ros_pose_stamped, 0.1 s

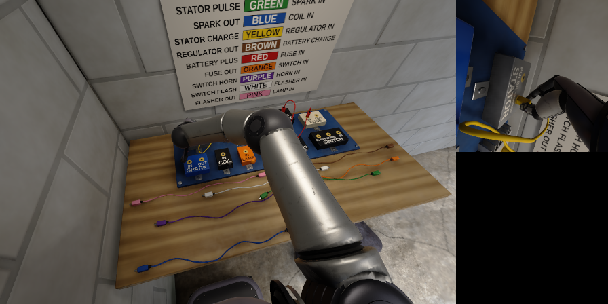R 676 -42 70, 36 -64 -68, 87 49 0, 2, tips 14 29 104, 13 49 105, 6 38 53, -9 36 47. Base. Head -14 52. Camera 125 -19 612, 60 -15 -78, -25 -97 0
pose: {position: {x: 0.6759, y: -0.0422, z: 0.0700}, orientation: {x: 0.460, y: 0.792, z: -0.204, w: 0.346}}
gripper: {position: 0.0018}
thumb: {thumb_x: 0.0143, thumb_y: 0.0292, thumb_z: 0.1040}
index: {index_x: 0.0132, index_y: 0.0493, index_z: 0.1055}
middle: {middle_x: 0.0057, middle_y: 0.0379, middle_z: 0.0529}
ring: {ring_x: -0.0086, ring_y: 0.0359, ring_z: 0.0470}
base: {forward: 0.0000, left: 0.0000, turn_left: 0.000}
head: {pan: -0.248, tilt: 0.899}

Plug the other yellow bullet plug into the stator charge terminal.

pose: {position: {x: 0.6746, y: -0.0429, z: 0.0641}, orientation: {x: 0.468, y: 0.788, z: -0.185, w: 0.356}}
gripper: {position: 0.0001}
thumb: {thumb_x: 0.0174, thumb_y: 0.0546, thumb_z: 0.0921}
index: {index_x: 0.0191, index_y: 0.0217, index_z: 0.0907}
ring: {ring_x: -0.0086, ring_y: 0.0360, ring_z: 0.0469}
base: {forward: -0.0002, left: 0.0000, turn_left: 0.000}
